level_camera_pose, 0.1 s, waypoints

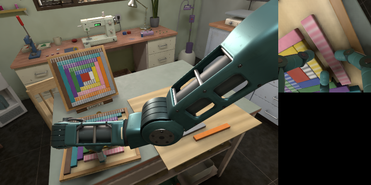R -183 543 348, -4 98 19, -72 10 -69, 43, tips 0 -30 152, 26 15 152, -26 15 152. Base. Camera 583, -4 60 80, 100 7 0
R454636337496598519428510431043t500500500i500500500m500500500 B500500500

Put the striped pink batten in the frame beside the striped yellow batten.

R453635341495597522428512432042t500501500i501501500m501500500
